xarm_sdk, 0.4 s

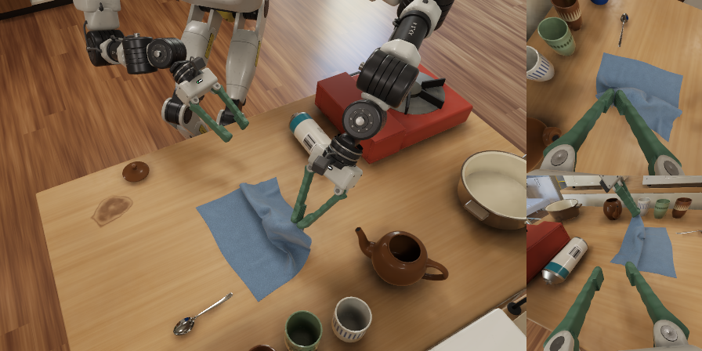R 494 266 831, 35 80 -48, 93 -37 6, 45. L 697 488 820, 48 -31 -82, -54 -84 0, 2. Camera 1180 557 1559, -60 -19 -78, -30 95 0
right.set_servo_cartesian([494.1, 266.0, 831.3, 173.2, -60.8, 74.1])
right.set_gripper_position(312)
left.set_servo_cartesian([697.5, 488.4, 819.7, 179.9, -35.1, -32.7])
left.set_gripper_position(11)

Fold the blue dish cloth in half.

right.set_servo_cartesian([517.2, 324.9, 787.7, 179.7, -54.0, 64.7])
right.set_gripper_position(213)
left.set_servo_cartesian([697.8, 488.2, 819.8, 179.9, -35.1, -32.7])
left.set_gripper_position(13)
